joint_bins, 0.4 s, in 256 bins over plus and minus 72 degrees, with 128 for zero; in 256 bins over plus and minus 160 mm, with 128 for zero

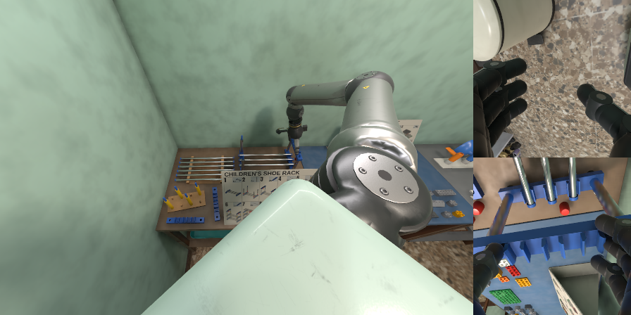R joints 92 77 -126 70 -68 -2 131, 350 -709 957, -19 -21 -96, 71 -71 2, 99, tips 0 -58 144, 23 49 147, 0 58 146, -23 48 147. L joints -7 12 -123 26 -12 -21 -108, -193 316 524, -32 25 -91, 50 -77 -39, 50, tips 0 34 145, 23 -33 147, 0 -33 147, -23 -33 147. Torso joints 895. Base. Head -41 52. Camera 108 -52 1616, 47 -41 -78, -66 -75 0

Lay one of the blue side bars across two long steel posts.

127 126 128 125 129 130 127 203 128 124 128 128 128 128 128 134 127 128 128 128 128 128 128 128 128 128 128 101 128 128 128 128 128 128 128 128 128 128 128 128 128 128 128 128 128 128
